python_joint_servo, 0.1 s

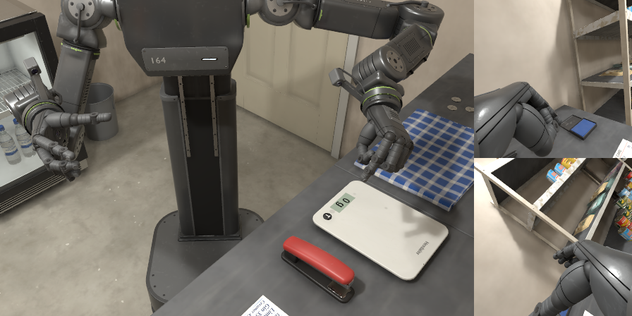R joints 22 19 -5 125 -131 48 -96, 537 -98 308, 27 95 12, 96 -27 -2, 81, tips 13 -10 103, 18 89 104, 3 90 105, -11 90 102, -24 88 86. L joints 21 81 -20 125 -145 38 -92, 544 309 228, 54 -43 -72, -84 -35 -42, 0, tips 18 -37 67, 14 -41 104, 6 -37 62, -8 -34 56, -18 -32 50. Torso joints 736. Camera 1039 114 673, -77 0 -63, 1 100 -2
right.servo_j([0.377, 0.323, -0.086, 2.180, -2.278, 0.843, -1.674])
right.gripper.move(0.081)
right.move_thumb(0.013, -0.010, 0.103)
right.move_index(0.018, 0.089, 0.104)
right.move_middle(0.003, 0.090, 0.105)
right.move_ring(-0.011, 0.090, 0.102)
right.move_little(-0.024, 0.088, 0.086)
left.servo_j([0.367, 1.419, -0.348, 2.173, -2.529, 0.659, -1.612])
left.gripper.move(0.000)
left.move_thumb(0.018, -0.037, 0.067)
left.move_index(0.014, -0.041, 0.104)
left.move_middle(0.006, -0.037, 0.062)
left.move_ring(-0.008, -0.034, 0.056)
left.move_little(-0.018, -0.032, 0.050)
torso.move(0.736)

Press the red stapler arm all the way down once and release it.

right.servo_j([0.376, 0.323, -0.086, 2.180, -2.278, 0.842, -1.675])
left.servo_j([0.458, 1.316, -0.487, 2.076, -2.497, 0.580, -1.944])
left.move_thumb(0.018, -0.037, 0.068)
left.move_middle(0.006, -0.036, 0.063)
